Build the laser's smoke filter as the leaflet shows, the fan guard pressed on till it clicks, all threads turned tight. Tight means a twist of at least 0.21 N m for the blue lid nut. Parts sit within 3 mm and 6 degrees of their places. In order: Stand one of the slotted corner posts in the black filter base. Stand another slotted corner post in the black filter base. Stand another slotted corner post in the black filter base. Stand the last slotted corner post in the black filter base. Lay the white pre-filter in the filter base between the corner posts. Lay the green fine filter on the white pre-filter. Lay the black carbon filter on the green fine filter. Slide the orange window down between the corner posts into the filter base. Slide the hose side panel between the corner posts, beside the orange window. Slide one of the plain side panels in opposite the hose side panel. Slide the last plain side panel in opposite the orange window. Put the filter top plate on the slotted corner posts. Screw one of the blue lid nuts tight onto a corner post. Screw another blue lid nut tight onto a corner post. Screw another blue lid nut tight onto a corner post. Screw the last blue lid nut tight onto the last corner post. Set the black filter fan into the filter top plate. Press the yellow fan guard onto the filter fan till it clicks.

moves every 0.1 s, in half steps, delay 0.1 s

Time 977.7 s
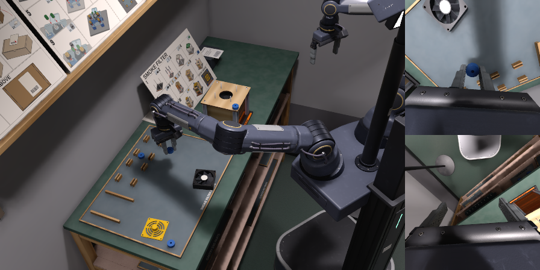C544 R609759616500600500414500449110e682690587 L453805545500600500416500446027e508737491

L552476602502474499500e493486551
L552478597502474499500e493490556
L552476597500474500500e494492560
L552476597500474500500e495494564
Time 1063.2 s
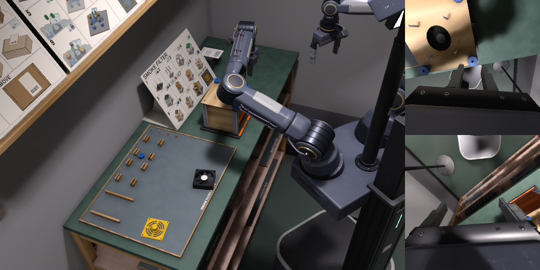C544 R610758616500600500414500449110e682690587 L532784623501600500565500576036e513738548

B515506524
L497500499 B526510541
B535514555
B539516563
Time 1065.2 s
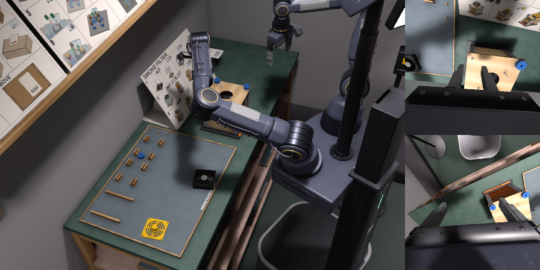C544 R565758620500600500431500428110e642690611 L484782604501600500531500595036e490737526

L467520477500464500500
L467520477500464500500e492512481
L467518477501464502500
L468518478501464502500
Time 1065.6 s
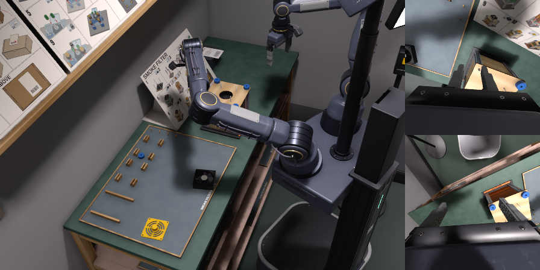C544 R564758620500600500431500428110e642690611 L476787598501600500502500600036e488738522

L467518477500464500500
L467518477500462500500
L468518478500464500500
L467518477498464501500
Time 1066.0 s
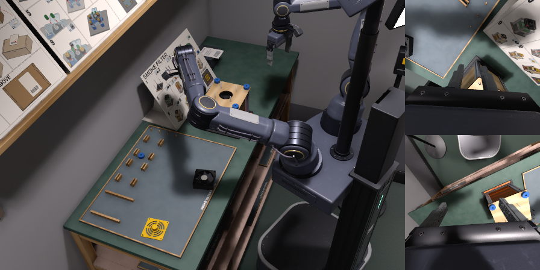C544 R564758620500600500431500428110e642690611 L469791595501600501478500598036e488739518

L467518477500464500500e494512489
L467518477500464500500e494514489
L467518477500462500503e494514489
L467518477499462503500
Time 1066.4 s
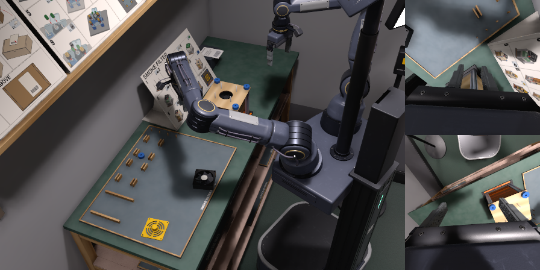C544 R564759620500600500431500428110e642690611 L462795590501600500453500588036e487741515

L467518477499464503500
L467518477500464500500
L468518478500464500500
L468518478500464500500
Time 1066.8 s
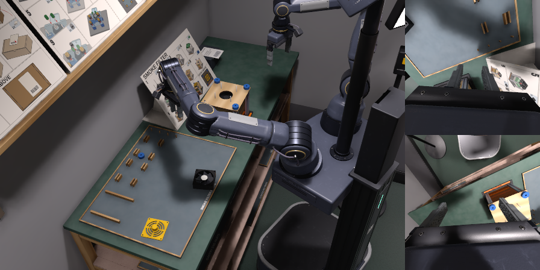C544 R564758620500600500431500428110e642690611 L455799585501600500431500573039e486742514

L465518478500464500500
L465518478500462500500
L468518478501464502500e495514496
L469518476501464502500e494516494
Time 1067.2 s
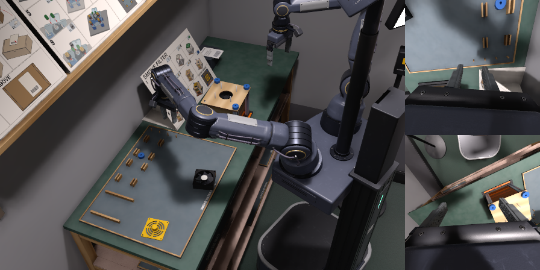C544 R564758620500600500431500428110e642690611 L447803581501600500414500552039e486744513

L467516477500464500500e496516497
L467516477498462501500e496514505
L468518478498462501500
L468518478500464500500
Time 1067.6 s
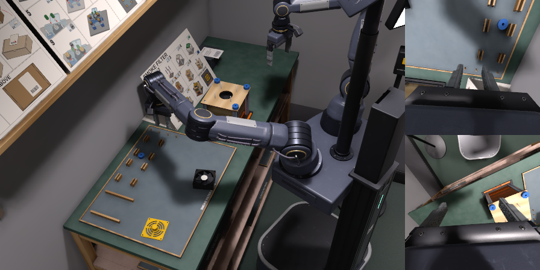C544 R564758620500600500431500428110e642690611 L440807576500600500404500527039e485747512

L468518478501464502500
L467518477501464502500
L467518477500464500500
L467518477500464500500
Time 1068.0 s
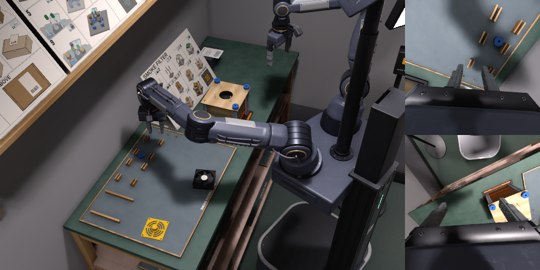C544 R564758619500600500431500428110e642690611 L432812572500600500400500501039e484750513

L468516478500464500500
L468518478498464501500
L468518478498464501500
L468516478501464502500
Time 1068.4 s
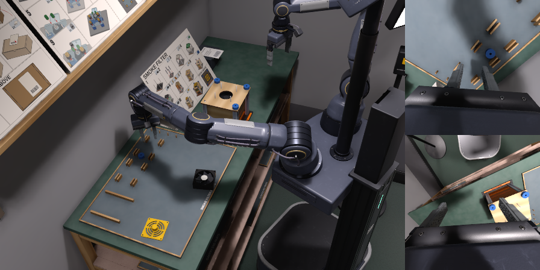C544 R564758619500600500431500428110e642690611 L425816568500600500403500475039e483754516

L467518477501462502500
L468518478500464500500
L472522481500468500500
L480528488498478501500
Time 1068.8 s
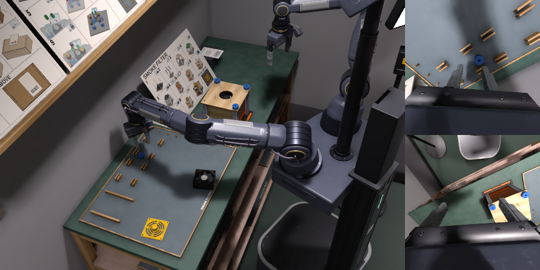C544 R564758619500600500431500428110e642690611 L417820563501600500413501450039e483758521

L492532493498488501500
L499522498
L501506497
L502498499501500502500
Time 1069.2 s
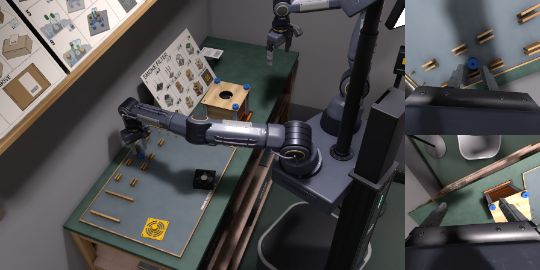C544 R564758619500600500431500428110e642690611 L415826562500600500418500443039e483762523

hold
hold
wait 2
L504496500
hold
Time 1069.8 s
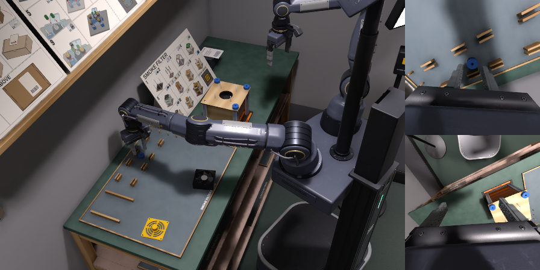C544 R564758619500600500431500428110e642690611 L415826562500600500418500443039e483761522

hold
L504498500
hold
hold
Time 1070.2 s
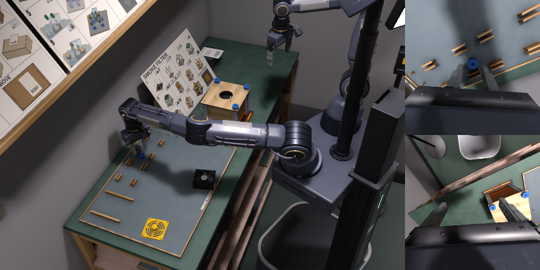C544 R564758619500600500431500428110e642690611 L415826562500600500418500443039e483761521

L504516498500504500500
L504534498500506500500e497528499
L504542498500506500500
L502536499
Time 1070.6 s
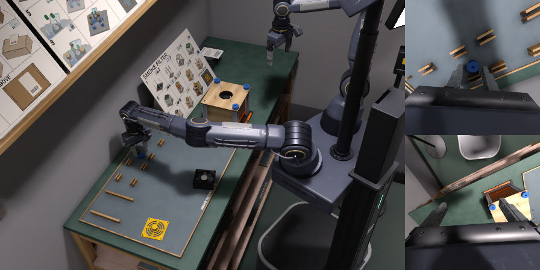C544 R564758619500600500431500428110e642690611 L415832562500600500416500446039e482765521

L503520501
hold
hold
L504496498500500500461
hold
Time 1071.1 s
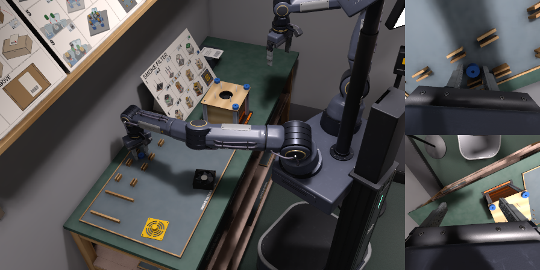C544 R564758619500600500431500428110e642690611 L415834562500600500416500446039e482767521

hold
L503498501
hold
hold
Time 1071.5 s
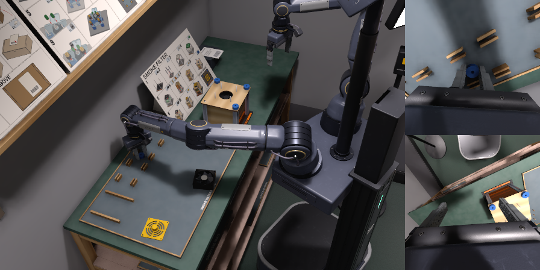C544 R564758619500600500431500428110e642690611 L415834562500600500416500446026e482767521

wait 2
L503474501
L508452502500498500500
L533440519500490500500
L562444535500480500500
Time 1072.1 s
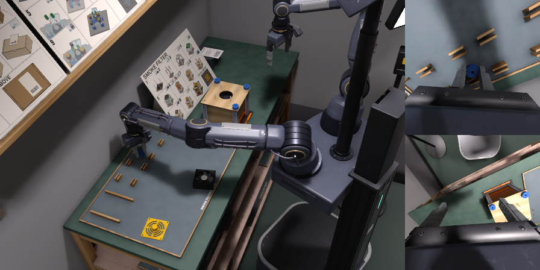C544 R564758620500600500431500428110e642690611 L416828562500600500417500445026e482761519

L579446546500474500500
L584450548500472500500e507452476
L586452551500470500500e509458486
L587452553502470499500e508460498
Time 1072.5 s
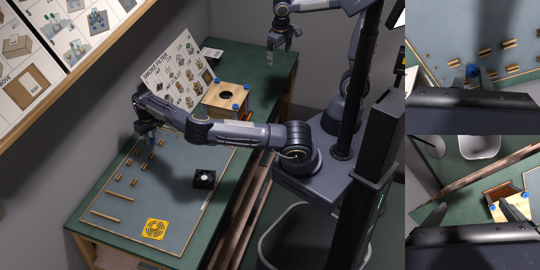C544 R564758619500600500431500428110e642690611 L432818572499600500428499431026e484750513

L587452553501470497500e512458505
L587452553501470497500e513460511
L587452553500470500500e513462516
L587452553500470500500
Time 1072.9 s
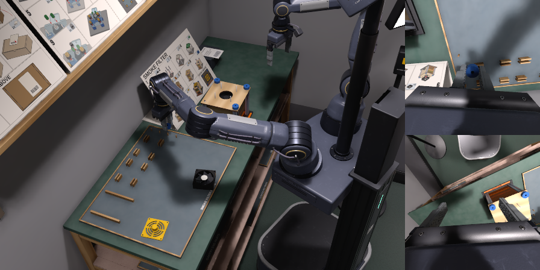C544 R564759620500600500431500428110e642690611 L450808583500600500445500416026e487741514

L587452553500472500500
L585454552499472498500
L586452554501470497500e515472533
L585452552502470499500e516474534
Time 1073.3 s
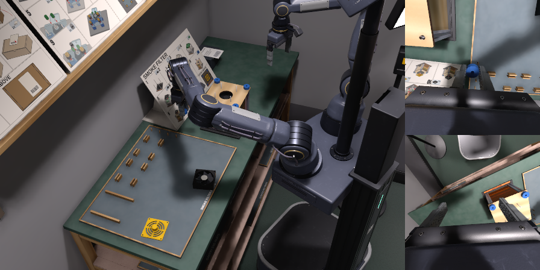C544 R564758620500600500431500428110e642690611 L468798594500600499464499407026e491733520

L584454551500472500500e519474535
L575462544500476500500e517478536
L553488531500482500500
L525516514
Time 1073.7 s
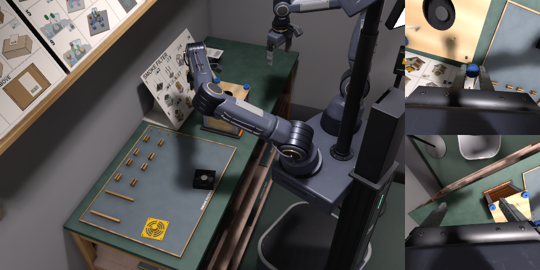C544 R565758620500600500431500428110e642690611 L485790604500600500483500402026e494728526

L509520504
L503508501502500499500
hold
hold
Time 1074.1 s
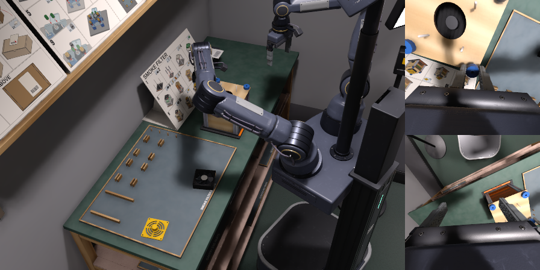C544 R564758620500600500431500428110e642690611 L486793605500600500485500401026e494729527

hold
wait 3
L501500497
hold
hold
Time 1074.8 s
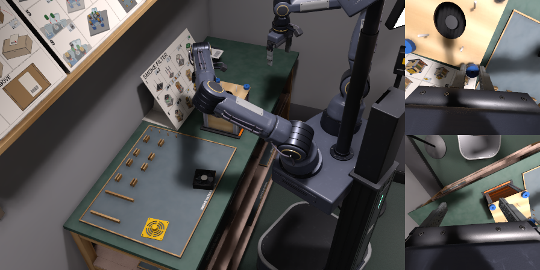C544 R564758620500600500431500428110e642690611 L486793605500600500484500401026e494729527

hold
L502500499
L502504499498500501500
L502508499
L503510501
L502512499
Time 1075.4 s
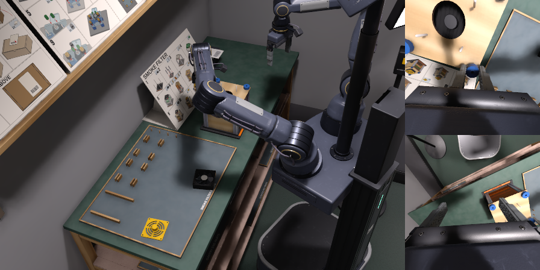C544 R564758620500600500431500428110e642690611 L486795605500600499484499401026e493730527

L502512499
L502508499
L502498499
hold
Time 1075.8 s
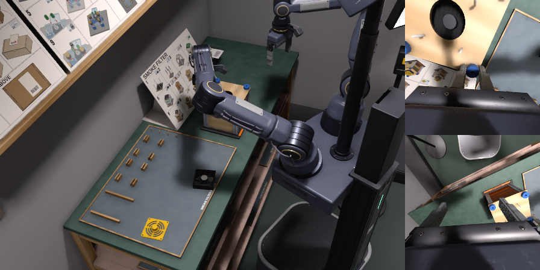C544 R564758620500600500431500428110e642690611 L486796605500600499484499401025e493730527

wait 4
L502500499500542500500
L501500497500584500500
L501500497500604500500e487522498
L501500497500604500500
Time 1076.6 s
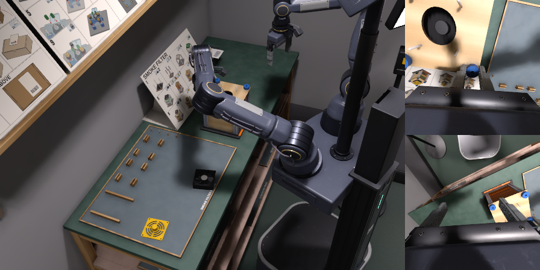C544 R565758620500600500431500428110e642690611 L486796605500600499449499414025e492732527

L501500497500606500500e488524499
L501500497500606500500
L501500497499604498500e489524501
L499500498499604498500
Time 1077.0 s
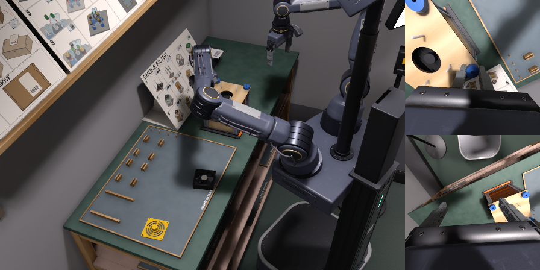C544 R564759620500600500431500428110e642690611 L486796604499600500403499474025e490736526

L499500498499604498500e491522505
L499500498500606500500
L499500498500604500500e492522502
L500500500500606500500
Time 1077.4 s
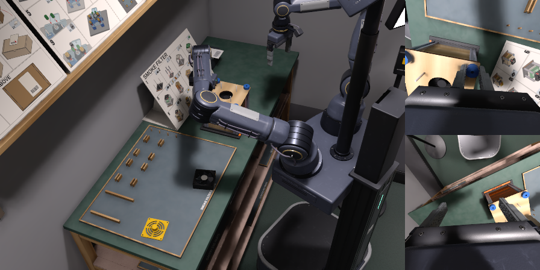C544 R565758620500600500431500428110e642690611 L486796605500600499412500547025e488740527

L500500500500604500500e493520504
L500500500499604498500
L500500500499606498500e494520506
L500500500499604498500
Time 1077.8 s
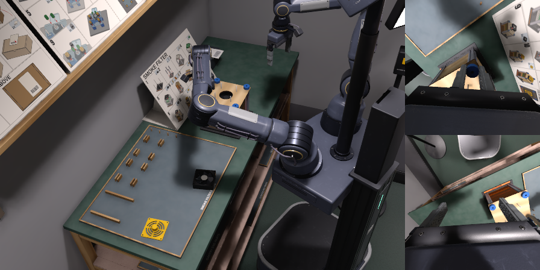C544 R565758620500600500431500428110e642690611 L486796605499600500469500595025e487744527

L500500500497604499500e496518509
L500500500497606499500
L500500500497604499500e497516506
L500500500497604499500
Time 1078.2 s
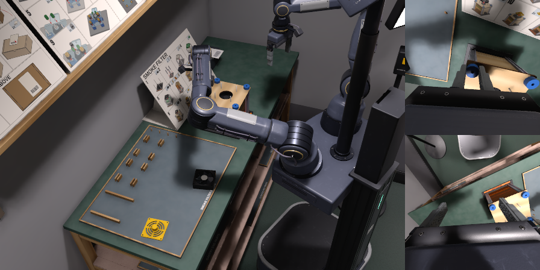C544 R565758620500600500431500428110e642690611 L486796605500600500543500590025e486747527

L502500499497604499500e497518506
L502500499498600501511
L502500499498562501500
hold
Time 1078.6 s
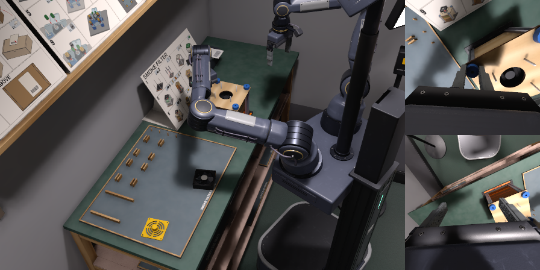C544 R564759620500600500431500428110e642690611 L486796605500600500592501540025e486749528

hold
hold
L502498499500500500500
L502498499500494500500
